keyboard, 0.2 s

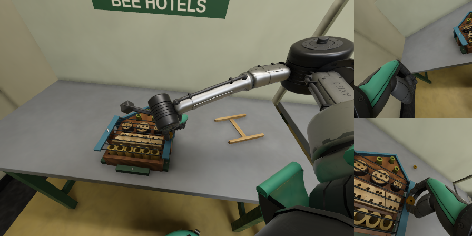R -9 397 330, -1 100 0, 25 0 97, 19, tips 16 27 124, 24 60 126, 5 60 125, -10 43 56, -22 42 51. L -471 239 80, 0 100 0, 32 0 -95, 0, tips 22 -44 80, 17 -48 125, 6 -43 74, -10 -41 66, -22 -39 60. Base. Head -28 39. Camera 510, 3 69 72, 100 -5 0

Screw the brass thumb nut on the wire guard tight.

R> f1 s1 e25 x14 thumb -1 -14 5 index 2 9 3 middle 0 8 4
